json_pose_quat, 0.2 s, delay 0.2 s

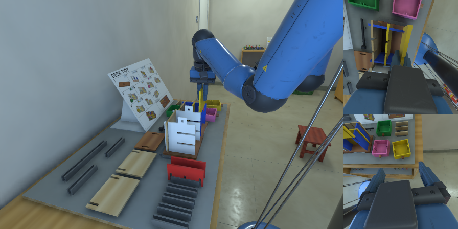R 304 -473 1000, 72 26 -64, 34 -94 1, 94. L 429 -138 998, 3 -17 -98, -98 -17 0, 10. Base. Camera 188 583 1267, 43 -80 -42, -89 -46 -4
{"right": {"position": [0.304, -0.473, 1.000], "rotation": [0.070, -0.893, -0.158, -0.416], "gripper": 0.094}, "left": {"position": [0.429, -0.138, 0.998], "rotation": [0.054, 0.763, -0.641, 0.068], "gripper": 0.010}, "base": [0.000, 0.000, 0.000]}

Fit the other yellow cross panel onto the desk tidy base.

{"left": {"position": [0.430, -0.138, 0.992], "gripper": 0.000}}
